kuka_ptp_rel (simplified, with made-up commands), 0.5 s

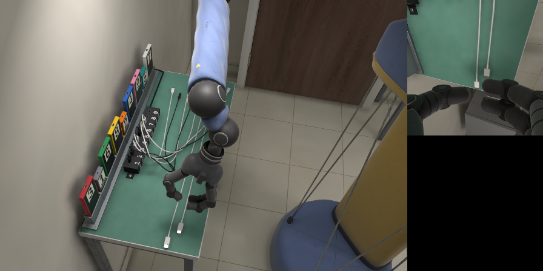R joints 49 44 -75 113 -61 -51 -8, 698 -149 911, 44 9 -89, -74 59 -31, 17, tips 0 -21 158, 15 19 160, -15 19 160. Torso joints 929. Base. Camera 896 324 1889, -28 -54 -79, -91 41 4

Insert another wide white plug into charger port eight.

PTP_REL {A1 10.62, A2 -10.04, A3 -8.09, A4 -18.09, A5 -13.27, A6 22.85, A7 6.21}
GRIP(17.5)
SET_torso({t1 -1.5})
